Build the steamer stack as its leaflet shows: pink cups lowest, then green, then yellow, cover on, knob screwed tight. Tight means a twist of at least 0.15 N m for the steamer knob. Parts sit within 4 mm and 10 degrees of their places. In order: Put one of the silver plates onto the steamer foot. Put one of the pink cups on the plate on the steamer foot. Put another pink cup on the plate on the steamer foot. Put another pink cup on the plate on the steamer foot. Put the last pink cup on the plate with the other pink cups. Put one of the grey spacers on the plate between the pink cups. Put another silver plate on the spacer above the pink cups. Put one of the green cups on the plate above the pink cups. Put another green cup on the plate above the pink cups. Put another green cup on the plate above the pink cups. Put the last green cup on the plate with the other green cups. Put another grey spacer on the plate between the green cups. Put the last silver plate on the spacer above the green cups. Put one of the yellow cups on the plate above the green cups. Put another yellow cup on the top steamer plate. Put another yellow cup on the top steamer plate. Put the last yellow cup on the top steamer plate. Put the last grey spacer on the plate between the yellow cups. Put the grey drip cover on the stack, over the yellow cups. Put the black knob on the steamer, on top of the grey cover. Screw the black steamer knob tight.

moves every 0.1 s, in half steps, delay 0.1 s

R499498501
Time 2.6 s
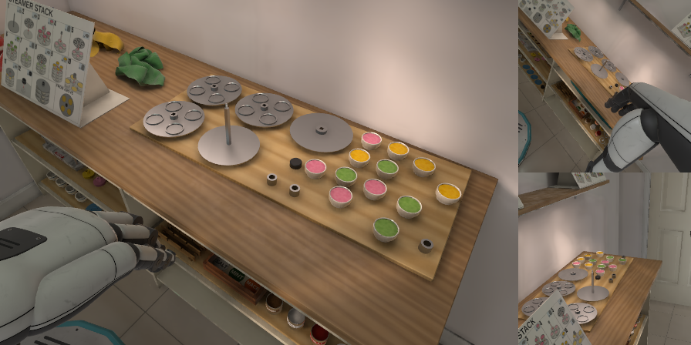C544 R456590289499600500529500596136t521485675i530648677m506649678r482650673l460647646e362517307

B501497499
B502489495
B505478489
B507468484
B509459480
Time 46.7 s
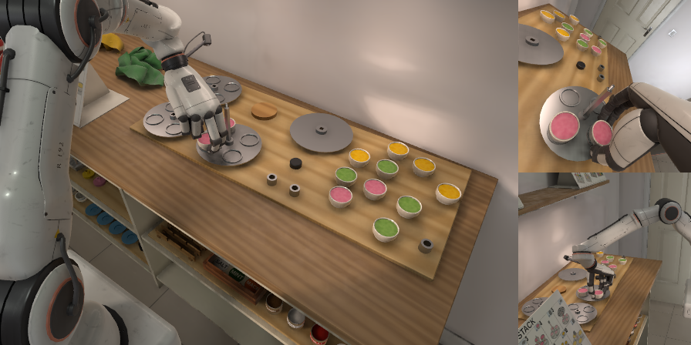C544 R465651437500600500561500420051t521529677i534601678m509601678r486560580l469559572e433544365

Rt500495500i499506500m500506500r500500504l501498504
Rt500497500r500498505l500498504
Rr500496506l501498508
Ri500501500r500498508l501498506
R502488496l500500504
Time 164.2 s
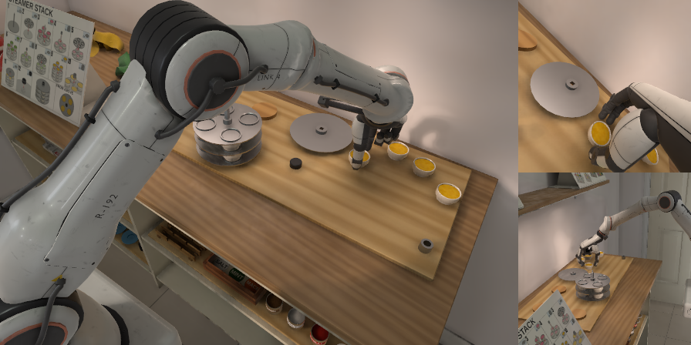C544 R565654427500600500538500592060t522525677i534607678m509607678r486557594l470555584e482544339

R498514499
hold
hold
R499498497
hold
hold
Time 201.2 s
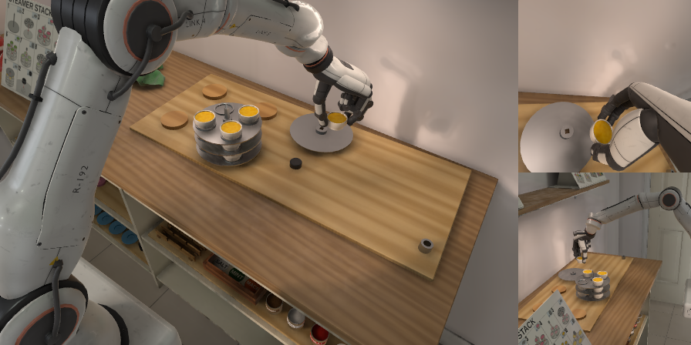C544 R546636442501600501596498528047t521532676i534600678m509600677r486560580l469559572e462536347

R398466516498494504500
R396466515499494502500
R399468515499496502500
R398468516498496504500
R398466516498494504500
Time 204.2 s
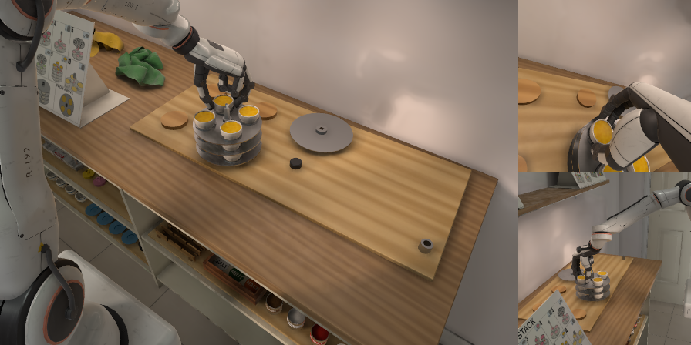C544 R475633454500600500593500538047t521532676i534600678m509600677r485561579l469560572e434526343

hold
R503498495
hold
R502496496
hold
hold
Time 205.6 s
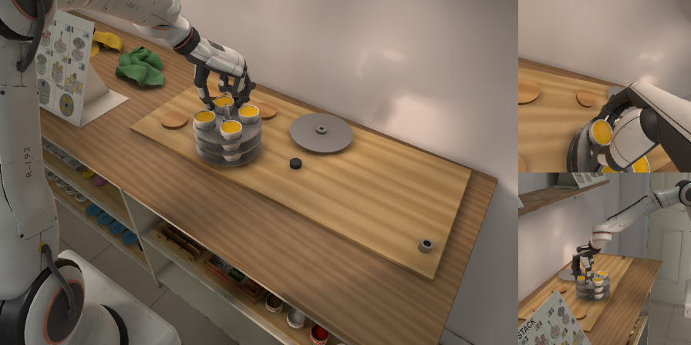C544 R475633454499600500593501538052t521530677i534603678m509603678r485561579l469560572e434526342

Rr501496505l500498504
Rm500502500r500497508l501497508
Ri499500500m500501500r500499505l500499505
R499488497t501500500l501500504
R499472497r500500503l501500502
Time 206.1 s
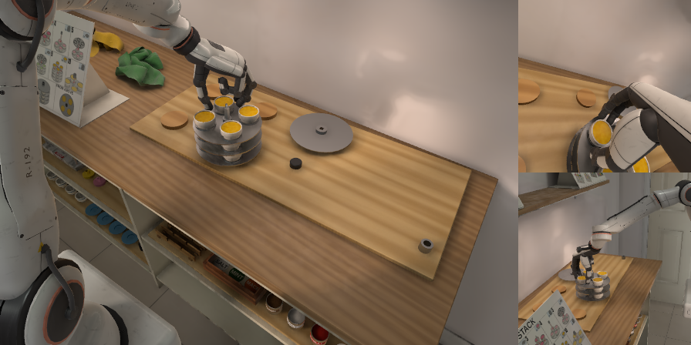C544 R475633454499600500593500538061t521525677i534607678m509607678r486557588l469556580e434526342

R505450494l501500502
R514432485r500500503l500500502
R529430472r500500503l500500502
R547444459500500500500r500500503
R564464447l501499501
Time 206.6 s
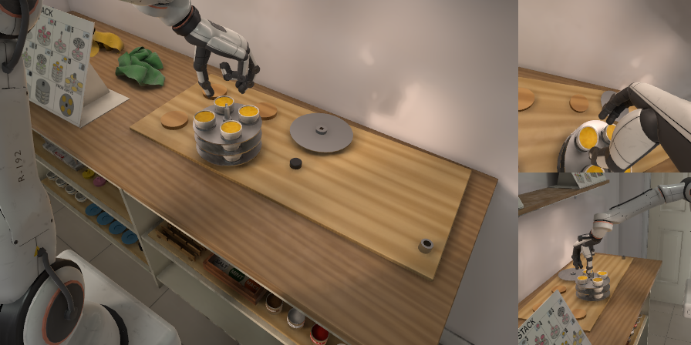C544 R478620451500600500593500538060t521525677i533607678m509607678r486557592l469556583e434523336

R573486438l501499501
R579504432
R579516430
R579520432
R579520432
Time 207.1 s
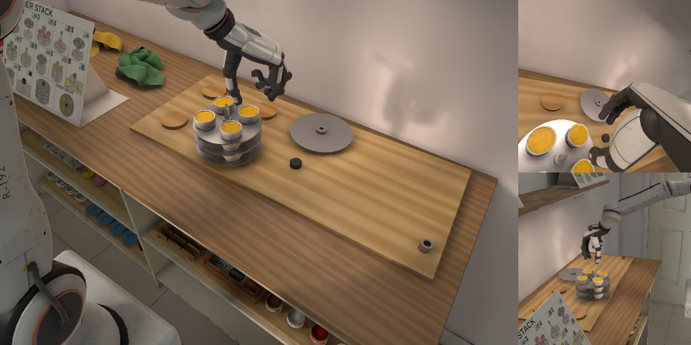C544 R500618433499600500592501538060t521525677i533607678m509607678r486557594l470555584e438518323

R578518434499500497500
R578520434
R579522432
R578520434
R580520433
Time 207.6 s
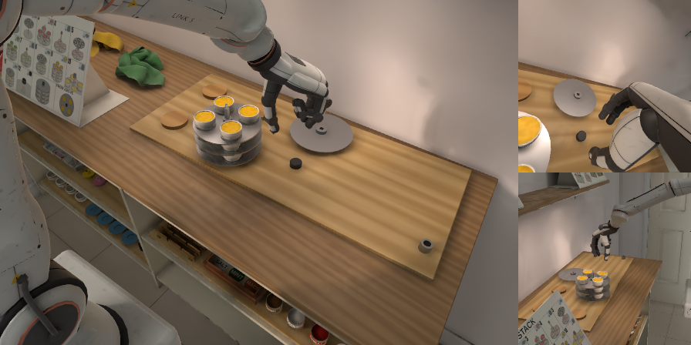C544 R520623417499600500592501539060t521525677i533607678m509607678r486557594l470555584e441518318

R578520434
R579520432
R577520435
R579522432
R578520434
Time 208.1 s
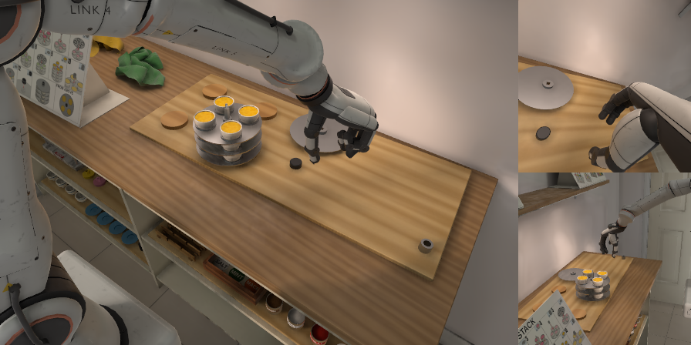C544 R542630399499600500592501539060t521525677i533607678m509607678r486557594l470555584e447518317

R578518434
R575520435
R578520434
R579520432
R575520435
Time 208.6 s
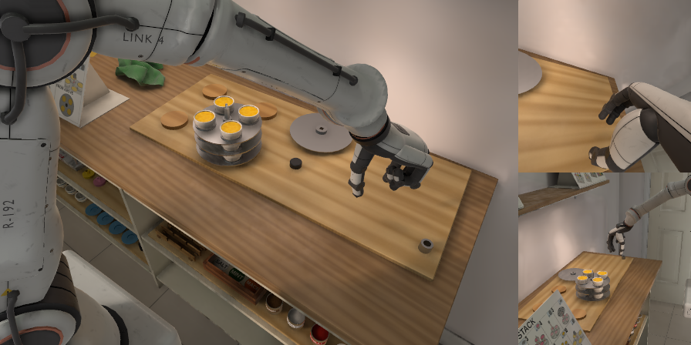C544 R566636379499600500592501538060t521525677i533607678m509607678r486557594l470555584e460522316

R578522434
R572524440
R563526444
R547524459
R529522474
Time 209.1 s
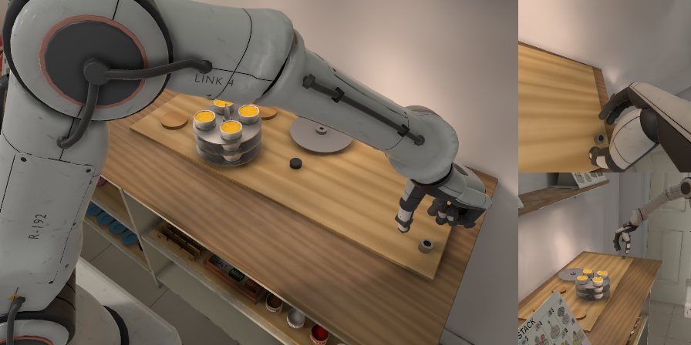C544 R584643364499600500592501538060t521525677i533607678m509607678r486557594l470555584e471527315

R513516487
hold
hold
hold
hold
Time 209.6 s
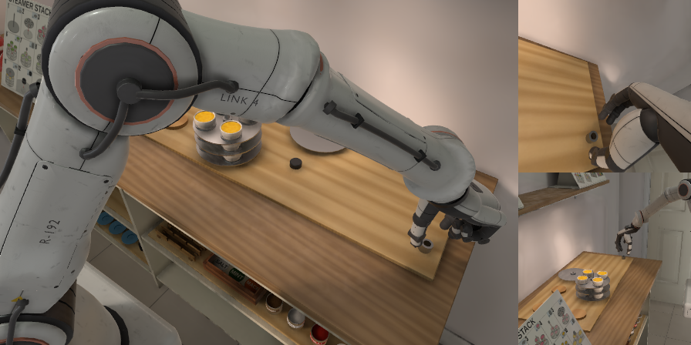C544 R588646360500600500593500538060t521525677i533607678m509607678r486557594l470555584e475529314

hold
hold
R495498502
hold
hold
hold
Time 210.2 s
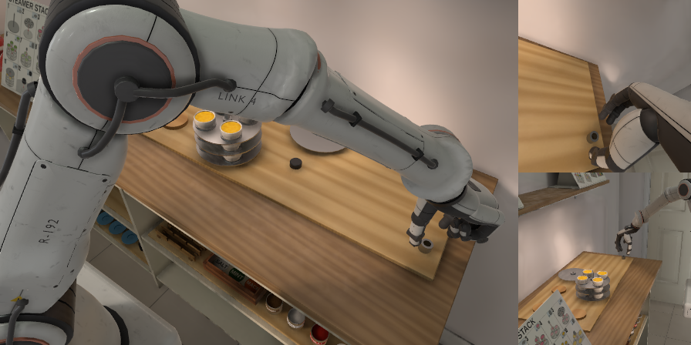C544 R588646360500600500593500538060t521525677i533607678m509607678r486557594l470555584e475529315

R498506499t500505500i500494500m500495500
R498512499t500511500i500488500m500490500
R497516501t500512500i500487500m500488500
R497514501t500511500i500494500m500490500
R496514498t500503500i500495500m500495500
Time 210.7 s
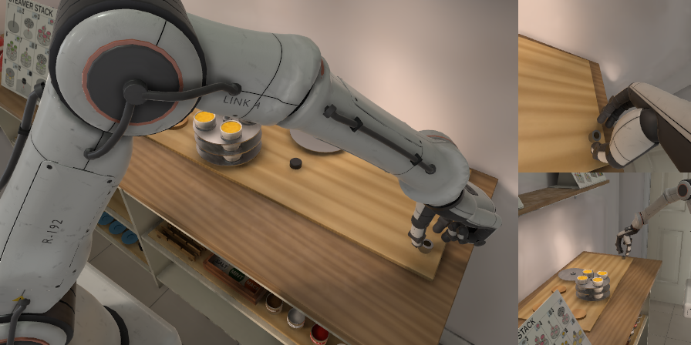C544 R588650361500600500593500538035t522538677i533594678m509594678r486557594l470555584e476530315

R496514498t500503500m500497500
R498514499t500501499i500496499
R500514500t500507499i500496499m500496499r500500497l500501498
R498514499t500501500i500500499m500499500r500500501l501500500
R498512499t500504499i500499499m500498499r500500499l500500499
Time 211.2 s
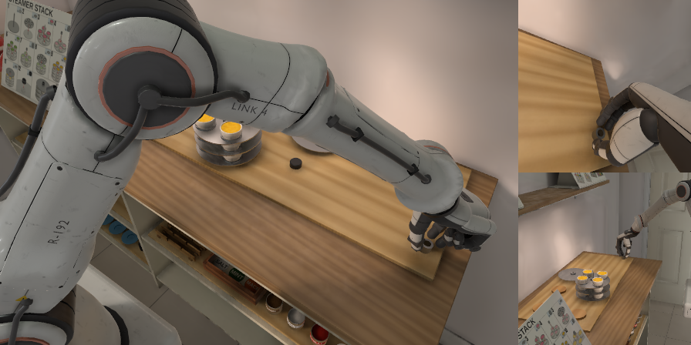C544 R588654360500600500593500538025t522544676i533589677m509590677r486557592l470556583e478531316

Rt500498501i500502501m500502501r500500501l500500501
R498500499l500500501
Rr500500501
hold
Rt500504500i500496500m500497500
Rt500506500i500494500m500494500
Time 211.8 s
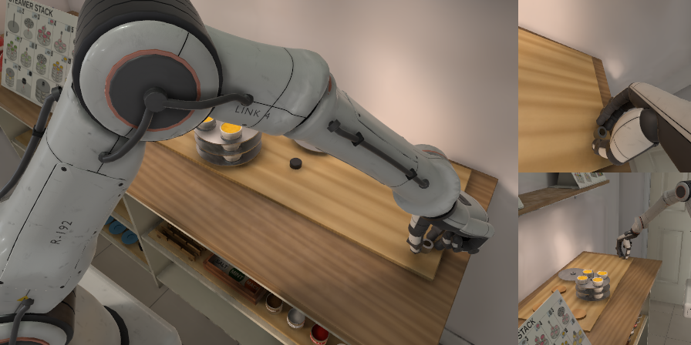C544 R588656360500600500593500538028t522542677i533591678m509592678r486557594l470556585e478532316

Rt500506500i500493500
Rt500505500i500493500m500494500
Rt500500499i500498499m500494499
Rt500506498i500497498m500498498l500500499
Rt501514495i499494497m500496497r500501496l500501497
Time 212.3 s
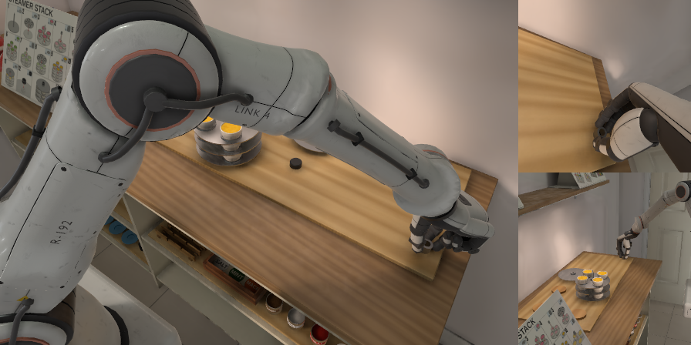C544 R588655360500600500593500538017t522546677i534584678m509584678r486557594l470556585e478532316

Rt501517495i499493498m500496497r500500496l501501496
R497494501500498500500m499494498r500500496l501501496
R494484504t502513497r500500496l501501496
R487472507r500500496
R468466520500498500500r500501496l500501497
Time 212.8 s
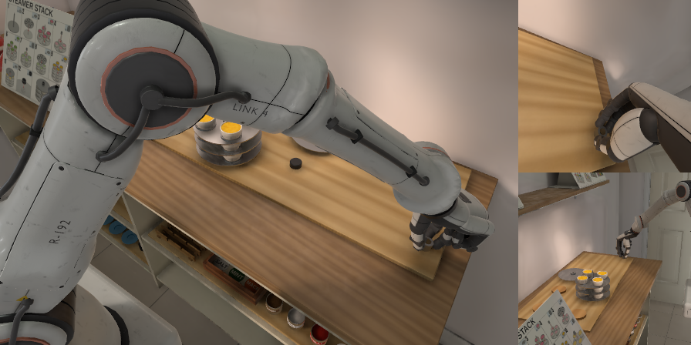C544 R587653361500600500592500539014t521549676i534584678m508585678r486557587l470557578e477530316

R447466534500494500500r500501496l500501497
R429466548500490500500
R419466556500488500500t502515495i498491497m500493497r499501496l500501497
R415468558499488502500t502517495i498490497m500492497l500501497
R415470558499486502500t503519494i498489496m500491496r500501497
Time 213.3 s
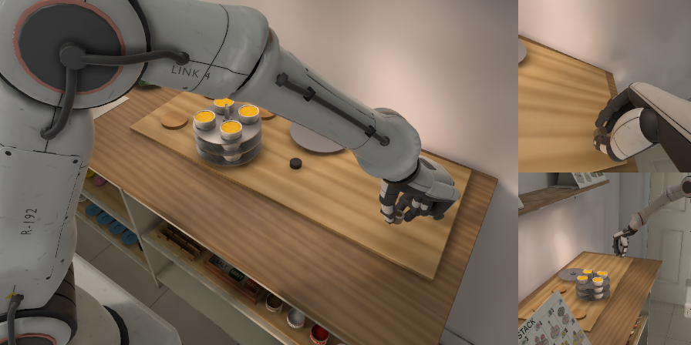C544 R568644374501600500589499546014t521549676i534584678m508585678r486559581l469559574e463523316

R413470562499484502500r500502498
R412470561501486503500l500500499
R414472560501486503500r499502499
R413470562501484503500
R413470562501482503500
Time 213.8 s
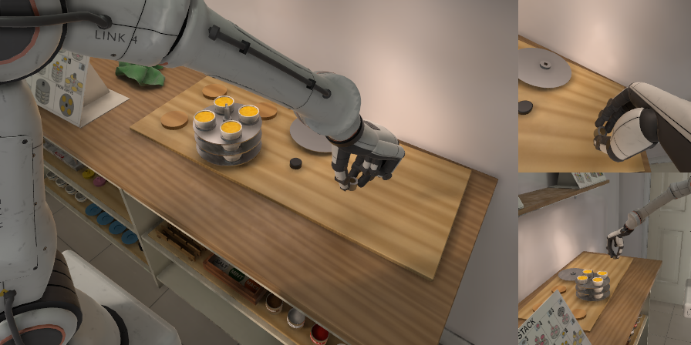C544 R547637389501600500582499557013t522549676i535583678m509584677r486561579l469559572e452519315

R414472560501482503500
R413472562501484503500
R414472560500484504500
R414470560501484503500
R413470562501484503500
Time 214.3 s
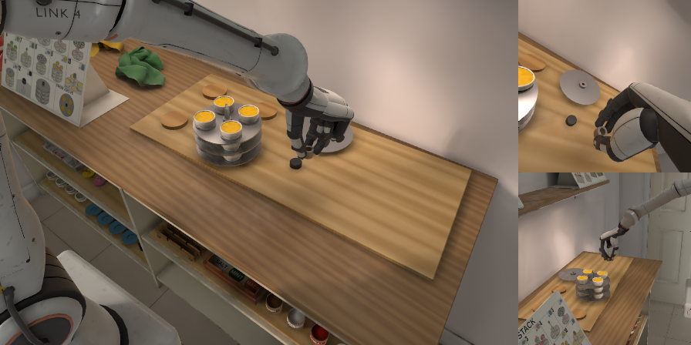C544 R524629406501600500572500569013t522549676i535583678m509584677r485561579l468559572e442517313

R414472560501484503500
R413470562501484503500
R414470560501486503500
R414470560501486503500
R414472560501486503500
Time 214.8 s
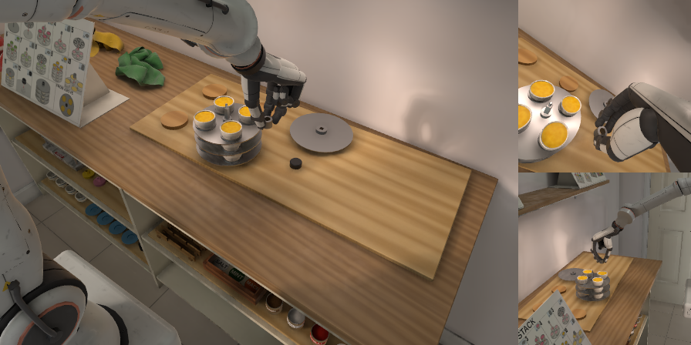C544 R501621423501600499562500579013t522549676i535583678m509584677r485561579l468559572e436516312

R415474558501488503500
R421478557501490503500
R432486547501492503500
R452498534
R470506521
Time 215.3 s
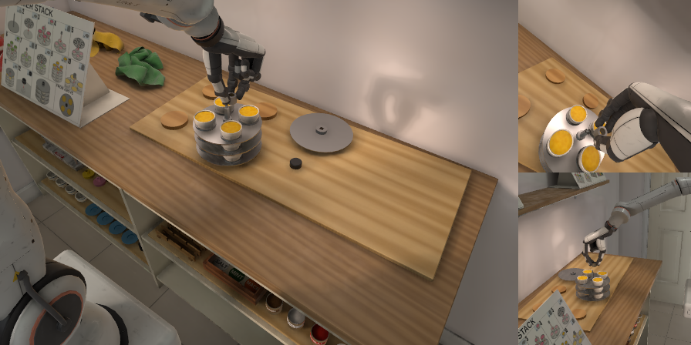C544 R479617438501600499554500584013t522549676i535583678m509584677r485561579l468559572e434516316

R487506507
hold
R501498498502498501500
hold
R499498497502500501500
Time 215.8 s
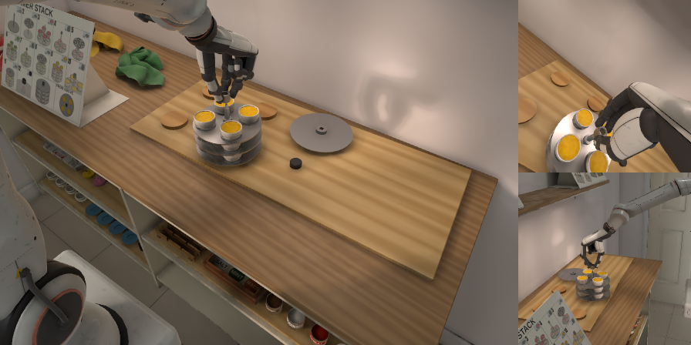C544 R478618440500600500553500585013t522549676i535583678m509584677r485561579l468559572e434516317

hold
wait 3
R502498496
R504498496t503519494i497489496m500492497
hold
hold
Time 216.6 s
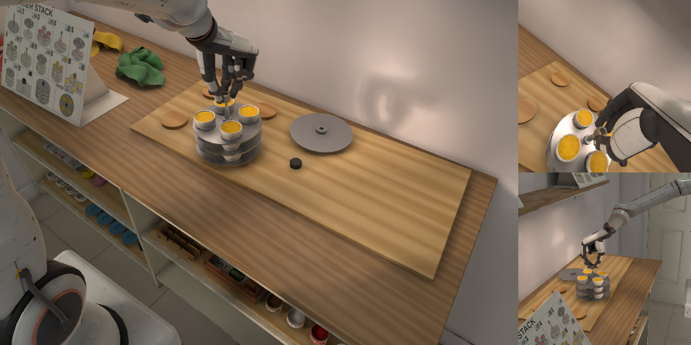C544 R478618440500600500554500584014t522549676i534583678m509584677r485561579l468559572e434516316

hold
R501500498
R500504500
R500508500
R501508498
R499508497
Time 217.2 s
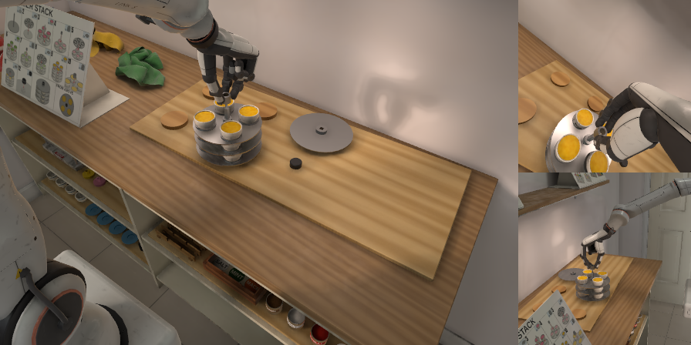C544 R478619440500600500553500585014t522549676i534584678m509584678r485561579l468559572e435517317

R499508497
R499508497
R501508498
R501508498
R501508498
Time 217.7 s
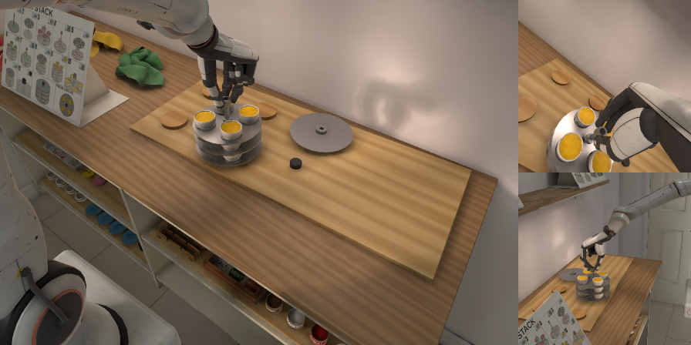C544 R478622440500600500553500584014t522549676i534584678m509584678r485561579l468559572e435517318

R501506498
R499508497
R500508496
R502508496
R501506498
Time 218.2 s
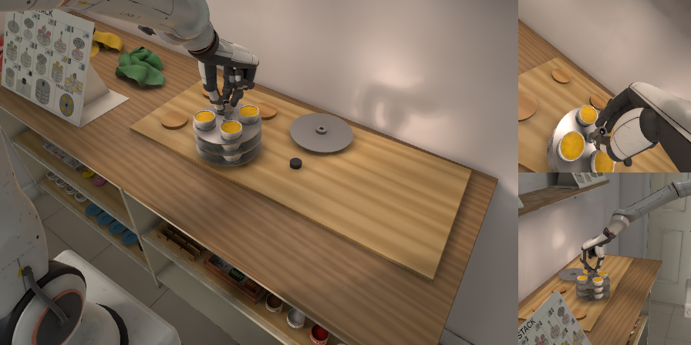C544 R478624440500600500554500584014t522549676i534584678m509584678r485561579l468559572e435517319

hold
hold
hold
R499502497t502519494i498490497
R501510498
R501516498
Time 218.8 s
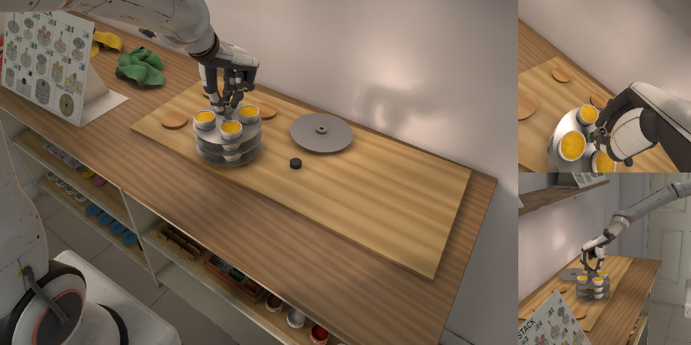C544 R478625440500600500553500584014t522549676i534584678m509584678r485561579l468559572e435517320

R501514498
R499508497
R499502497
hold
hold
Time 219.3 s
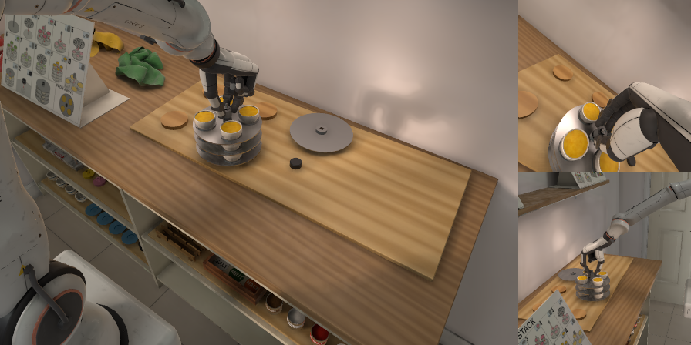C544 R478629440500600500553500584014t521549676i534584678m509584678r485561579l468559572e436518321

Rt501510497i499495498m500496498
Rt500501500i500499500m500499500
Rt500499500i500501500m500501500
Rt500498500i500502500m500502500
Rt500498500i500502500m500502500
Rt500498500i500503500m500503500
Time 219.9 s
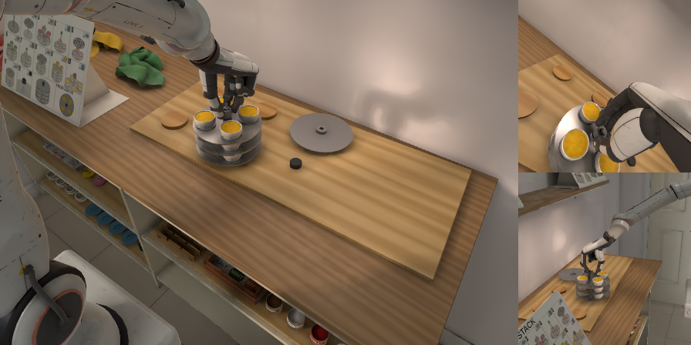C544 R478629440500600500554500584019t521546677i534587678m509587678r485561579l468559572e436518321

Rt500498500
Ri500502500r500498506l501498505
hold
Rr500498506l501498505
R502490496
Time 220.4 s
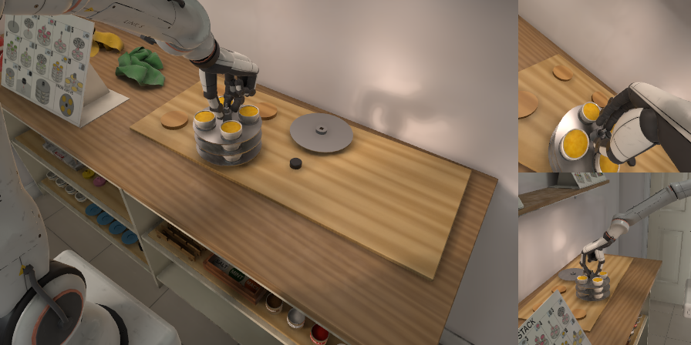C544 R478629440500600500554500584023t521544677i534589678m509589678r486559585l469557577e436518321

R502474496i499501500
R511462496r500500503l501500502
R528458494
R552472490r500500503l500500502
R575492488r500500503l500500502
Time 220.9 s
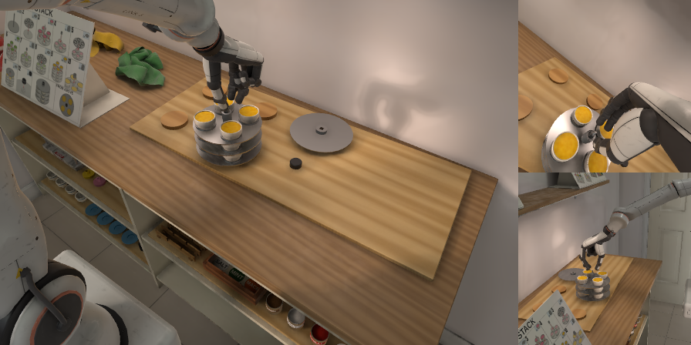C544 R484621439500600500553500585024t521544677i533590678m509589678r486558589l469557580e436517318

R587514487r500500503l500500502
R592526490r500500503l501500502
R593532497r500499502l501500502
R593534506r500499502
R592534517l500499501
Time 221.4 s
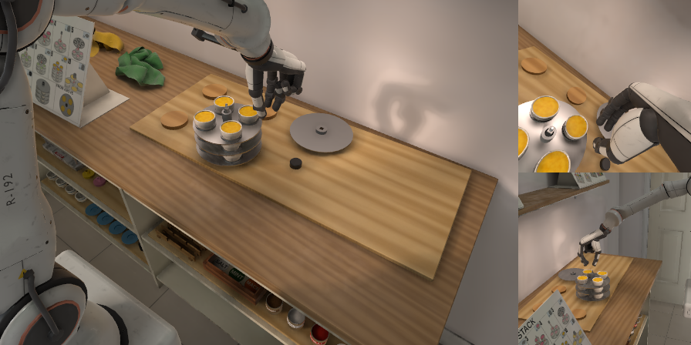C544 R509628438499600500553501585024t521544677i533590678m509589678r486557593l470556583e446521327

R588532530l500499501
R585534540
R577534547
R568534547502500496500
R561534544
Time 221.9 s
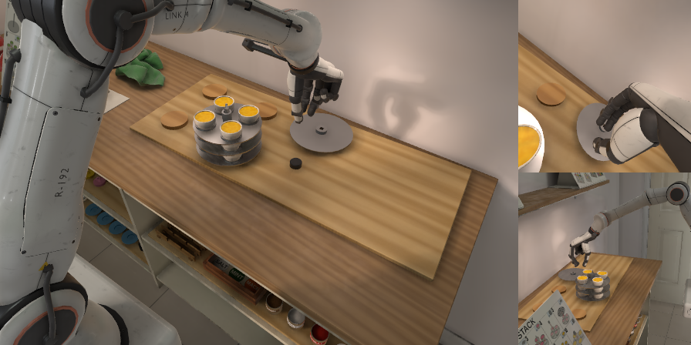C544 R530637448499600499553501585024t521544677i533590678m509589678r486557594l469555584e458530339

R545530531
R527526518
R510516507
R501506503
hold
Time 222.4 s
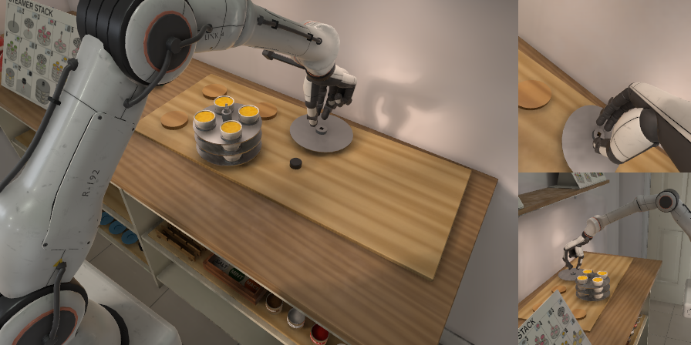C544 R539644454500600500553501585024t521544677i533590678m509589678r486557594l469555584e467540348

hold
hold
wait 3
R498498499
hold
hold
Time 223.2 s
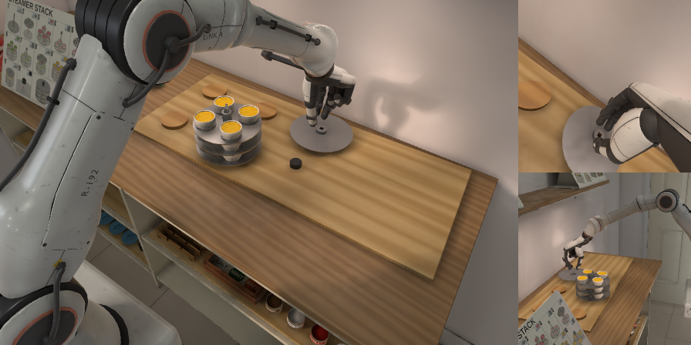C544 R538644455500600500553500585024t521544677i533590678m509589678r486557594l469555584e466539348

hold
Rt500498501i500503501m500499499
Rt500485503i499517504m499490492
Rt500465503i495533503m498474466
Rt500455500i494543499m499474444
Rt501458496i491539495m500489447
Rt501473495i493525494m502498470
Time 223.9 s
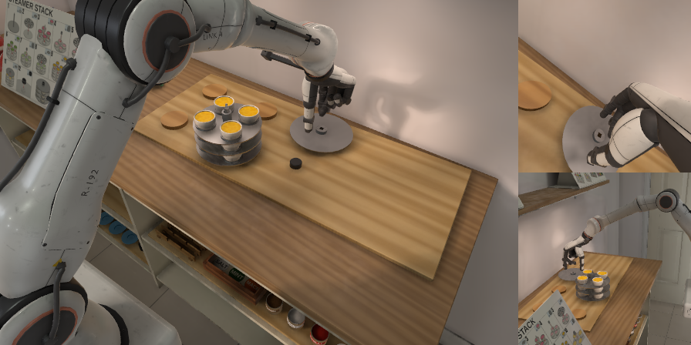C544 R538644455500600500553500585071t521503679i528631681m507560629r486557594l469555584e466539348

Rm501499489
Ri498503499m501500493
hold
hold
hold
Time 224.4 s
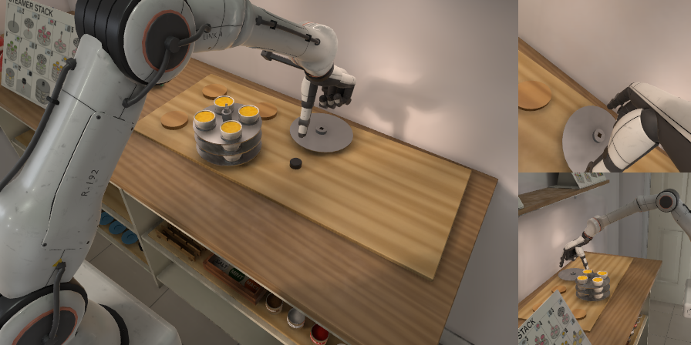C544 R538644455500600500553500585100t522484675i522649676m509562606r486557594l469555584e466539348

hold
R503502499t500506502i500492502
R504508500t500512502i500487502
R504512500t500515501i500484501
R504512500t500511500i500488500
R505512498t499509499i499489499
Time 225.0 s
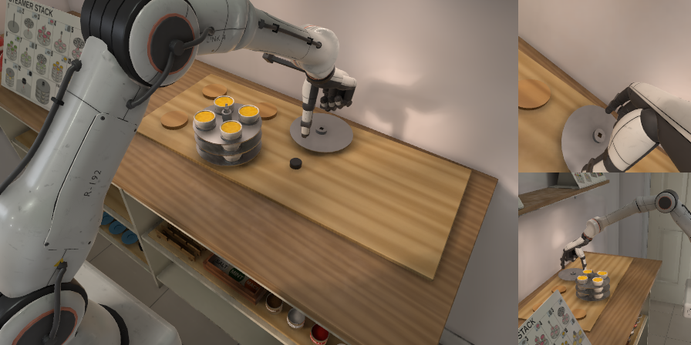C544 R539647455500600500553500585075t522500677i522630678m509562606r486557594l469555584e468541349

R505512498t499511500i499488500
R504510500t500512500i500487500
R504510500t500512500i500487494
R504510500t500510500i500488488
R504510500t500509496i502488480
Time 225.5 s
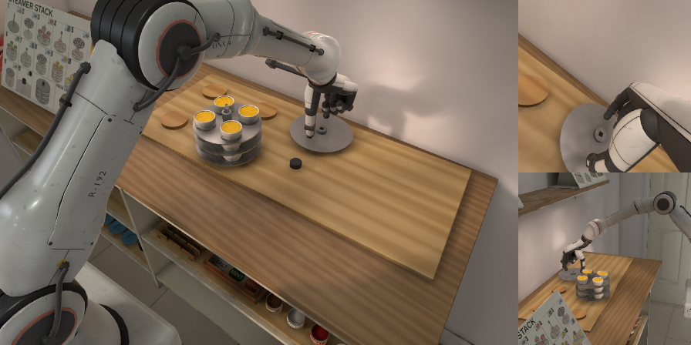C544 R541650455500600500553500585050t521515677i521611674m509562606r486557594l469555584e469542350

R504510500t500509490i502493487
R504510500t501510482i501497492
R504510500i501499498
R505512498t501504490
R505512498t500502499l501500500
